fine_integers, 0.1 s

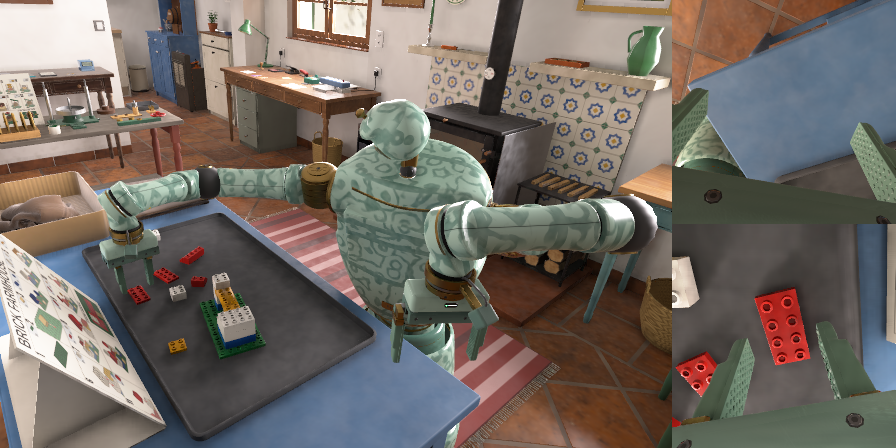R 543 -507 42, 0 0 -100, 93 -38 0, 49. L 567 196 182, 1 0 -100, 53 -85 1, 110. Base. Camera 1105 281 664, -80 -39 -46, -46 89 4
54262,-50739,4162,26043,17505,45,4933,56745,19613,18247,30109,8717,140,11000,0,0,0

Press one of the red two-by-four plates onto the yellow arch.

54325,-50743,2747,26045,17509,53,4933,56764,19611,18231,30108,8718,135,11000,-2,-8,1
